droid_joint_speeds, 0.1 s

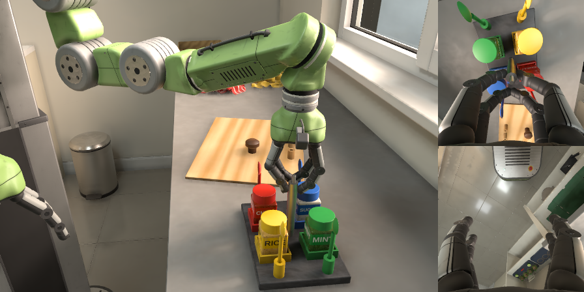R joints -23 -43 96 65 72 -162 6, 383 -68 137, 0 0 -100, 0 100 0, 126, tips 18 -74 147, 18 74 147, -18 74 147, -18 -74 147. L joints 22 9 74 26 53 -140 73, 542 385 132, -1 0 -100, -75 -66 0, 12, tips 18 14 147, 18 -14 146, -18 -5 146, -18 6 145. Torso joints 738. Base. Camera 900 -95 508, -68 57 -46, 65 76 -2

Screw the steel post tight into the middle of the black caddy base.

[0.00, 0.02, -0.05, 0.04, 0.02, -0.02, 0.02, 0.00, 0.000, 0.000, 0.000, 0.000, 0.000, 0.000, 0.000, 0.000, 0.000, 0.000, 0.000, 0.000, 0.00, 0.22, -0.48, 0.35, 0.15, -0.20, -1.83, 1.00, 0.000, 0.000, 0.000, 0.000, 0.000, 0.000, 0.000, 0.000, 0.000, 0.000, 0.000, 0.000, 0.006, 0.000, 0.000, 0.00]
